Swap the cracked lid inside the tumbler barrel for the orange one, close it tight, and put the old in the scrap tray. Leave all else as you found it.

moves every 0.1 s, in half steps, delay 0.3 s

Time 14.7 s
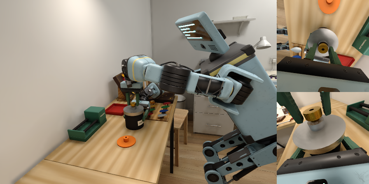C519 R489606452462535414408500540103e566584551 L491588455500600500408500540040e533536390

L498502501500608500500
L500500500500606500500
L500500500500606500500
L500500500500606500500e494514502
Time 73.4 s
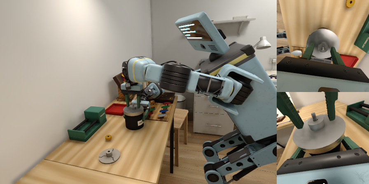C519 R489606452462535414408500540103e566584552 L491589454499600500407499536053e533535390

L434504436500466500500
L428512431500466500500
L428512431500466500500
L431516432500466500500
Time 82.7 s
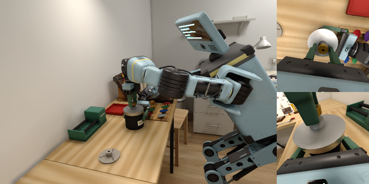C519 R489606452462535414409500540103e566584552 L490588455500600500534500594041e532540390

L500500500500394500500e502496499
L500500500500392500500
L500500500500392500500
L500498500501392502500
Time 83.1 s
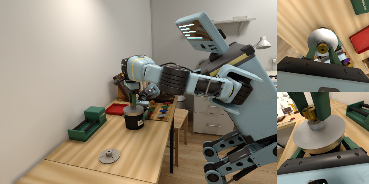C519 R489606452462535414409500540103e566584552 L490587455500600500454500589041e532537390

L500500500500392500500e502490501
L500500500500392500500
L500502500500392500500
L500500500500392500500e504490501
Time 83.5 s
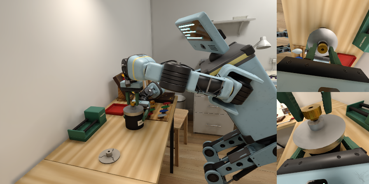C519 R489606452462535414409500540103e566584552 L490587455500600500404500527041e533535390

L500498500500394500500
L500500500500394500500
L500500500500392500500e504490501
L500500500500392500500
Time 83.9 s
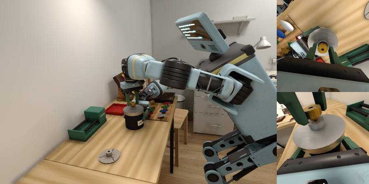C519 R489606452462535414409500540103e566584551 L490587455500600500415500448041e534533391

L500500500501392502500
L500500500501392502500
L501500502502392499500
L498498501502392499500e503490503
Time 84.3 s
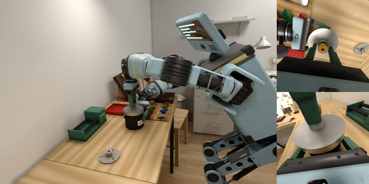C519 R489606452462535414409500540103e566584552 L490587455500600500480500402041e535530392

L500500500500392500500
L500500500500392500500
L501500502500392500500
L500500500500392500500
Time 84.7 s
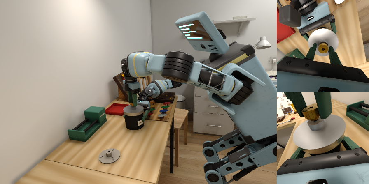C519 R489606452462535414409500540103e566584551 L490587455500600500558500419041e536526392

L500500500501392502500e507484504
L500498500501400502500
L500500500500438500500
hold
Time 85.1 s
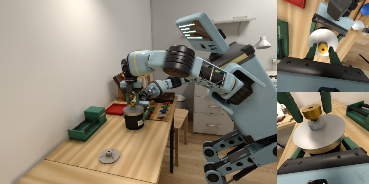C519 R489606452462535414409500540103e566584551 L490587455500600500599500488041e537522394

hold
L500500500500500500460
hold
hold
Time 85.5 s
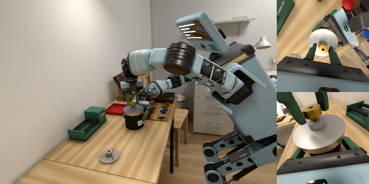C519 R489606452462535414409500540103e566584551 L490587455500600500597500526041e538520395

hold
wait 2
L500500500500546500500
L500502500500590500500e487534483
L499502498500606500500
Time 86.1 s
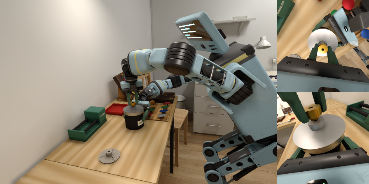C519 R489606452462535414409500540103e566584551 L490587455500600500597500526030e538520395

L498500499500606500500e490528488
L498500499500606500500
L498500499500606500500
L498500499498608501500
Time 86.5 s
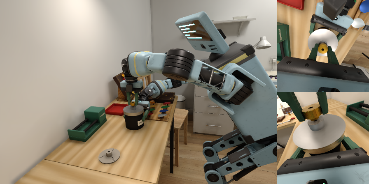C519 R489606452462535414409500540103e566584552 L491587455500600500593500462030e537525393

L498502499498608501500e493516498
L498502499498606501500
L498502499498606501500
L498502501498606501500e494516500
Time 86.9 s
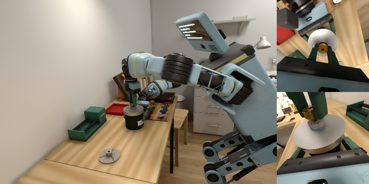C519 R489606452462535414409500540103e566584551 L491587455500600500536500407030e535528392

L498502501498606501500
L498502501498608501500
L498502501498608501500
L498502501498606501500e494516500
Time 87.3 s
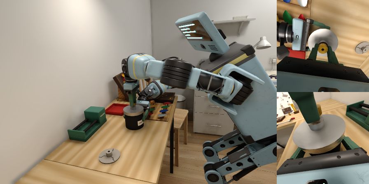C519 R489606452462535414409500540103e566584552 L491587455500600501458501409030e534532391

L498502501498606501500
L498502501500608500500
L498502501500608500500
L498502501500606500500e496514499
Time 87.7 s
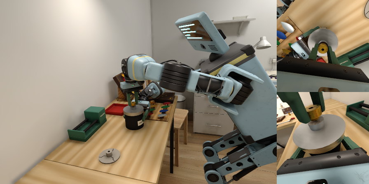C519 R489606452462535414409500540103e566584552 L491587455500600500405501469030e533535390

L498502501500606500500
L498502501500608500500
L500502500500608500500
L500502500500606500500
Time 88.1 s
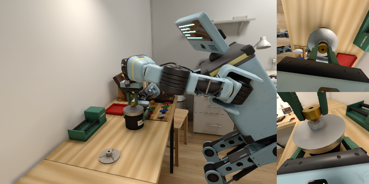C519 R489606452462535414409500540103e566584552 L490587455501600500412500548030e532537390

L500502500500606500500
L500502500500606500500
L500502500500608500500e498510499
L500502500500608500500
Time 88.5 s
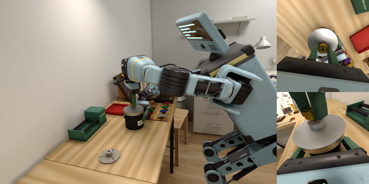C519 R489606452462535414409500540103e566584552 L490587455500600500475500597030e532538390

L500502500500598500510
L500502500500562500500e496510501
L500500500
hold
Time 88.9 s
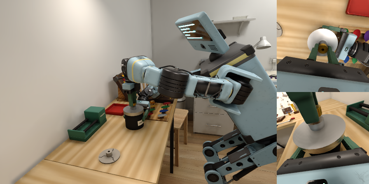C519 R489606452462535414409500540103e566584552 L490587455500600500553500585030e532540390

L500498500500492500500
L500500500500454500500
L498500501500414500500
L498500501501396502500e502494499
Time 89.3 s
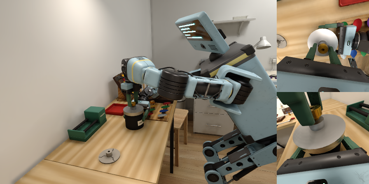C519 R489606452462535414409500540103e566584552 L490587455500600500566500575040e531541390

L500500500500392500500
L502500499500390500500
L500498500500392500500
L501500502500392500500e501496502
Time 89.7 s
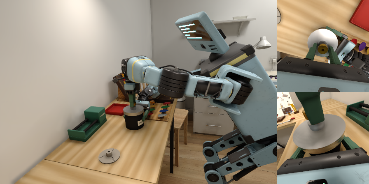C519 R489606452462535414409500540103e566584551 L490588455500600500509500600040e532540390

L500500500500392500500
L500500500500392500500
L500500500500392500500
L500500500500392500500
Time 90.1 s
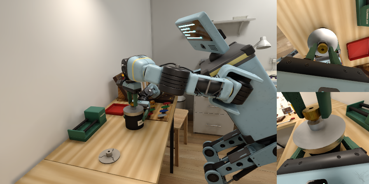C519 R489606452462535414409500540103e566584551 L490588455500600500432500574040e532538390

L500500500500390500500e502492501
L500500500500392500500
L498500501501392502500
L498498501501392502500
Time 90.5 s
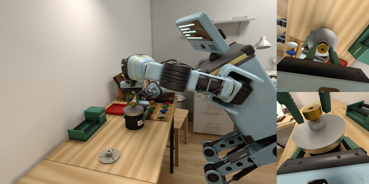C519 R489606452462535414409500540103e566584552 L490587455500600500400500500040e533534391

L502500499500392500500e502492501
L500500500502392499500
L500502500502392499500
L500500500500392500500
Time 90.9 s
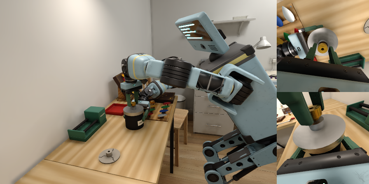C519 R489606452462535414409500540103e566584552 L490587455500600500432500426040e534532391

L501500502500392500500e504486505
L500500500500390500500
L500500500500392500500
L500500500500392500500
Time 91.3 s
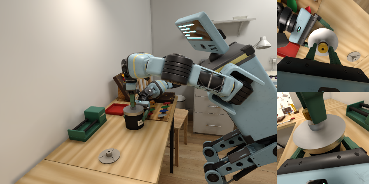C519 R489606452462535414409500540103e566584552 L490587455500600500508500400040e535529392

L500500500500392500500e505488505
L500500500501392502500
L500500500501392502500
L500498500500392500500
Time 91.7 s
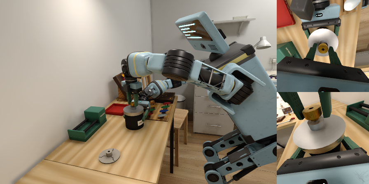C519 R489606452462535414409500540103e566584551 L490587455500600500579500439040e536525393

L500500500500400500500
L500500500500438500500
L500500500500478500500
hold
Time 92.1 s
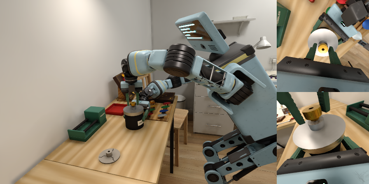C519 R489606452462535414409500540103e566584552 L490587455500600500599500516040e538521395

L500500500500500500460
hold
hold
hold
